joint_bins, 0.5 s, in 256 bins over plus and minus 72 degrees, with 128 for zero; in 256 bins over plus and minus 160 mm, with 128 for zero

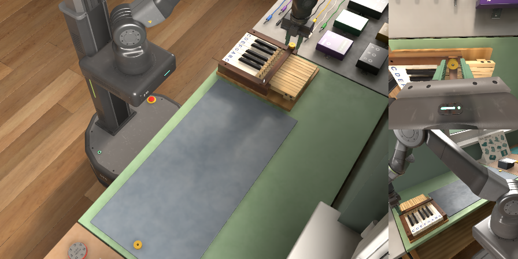R joints -48 55 63 0 61 -47, 523 416 92, 0 0 -100, 100 8 0, 34. Torso joints 405. Base. Camera 918 -766 1258, -33 45 -83, 81 59 -1

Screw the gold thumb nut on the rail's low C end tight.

128 128 128 128 128 24 79 128 128 128 128
